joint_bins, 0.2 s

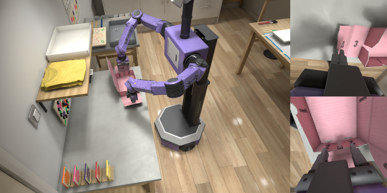R joints 107 57 58 113 -65 -83 -12, 459 -242 80, 2 0 -100, 100 -2 2, 67. L joints 110 39 54 106 -55 -64 69, 472 119 83, -1 -21 -98, -7 -98 21, 4. Torso joints 745. Base. Camera 616 1045 1150, -16 -65 -74, -95 30 -6

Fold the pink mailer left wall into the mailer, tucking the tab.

128 128 128 128 128 128 128 184 124 133 127 126 125 129 122 20 128 128 128 128
